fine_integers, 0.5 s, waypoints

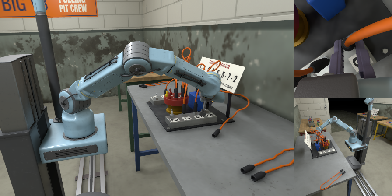R 682 -97 941, 30 64 -71, 91 -42 0, 17. Base. Camera 195 -924 1297, 21 92 -33, 97 -23 -3
68195,-9715,94106,-21721,-13933,-8962,1741,0,0,0

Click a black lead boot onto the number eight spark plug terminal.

68217,-9828,91475,-21711,-13958,-8985,0,1,2,0
